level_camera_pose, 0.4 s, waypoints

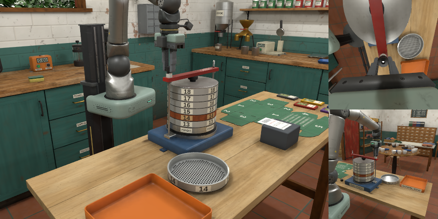R 17 188 973, 0 100 0, 65 0 -76, 26. Base. Camera 512, 0 34 94, 100 0 0
R504547493500600500565500424026 B500500500

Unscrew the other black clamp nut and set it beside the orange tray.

R504547493500600500600500504000
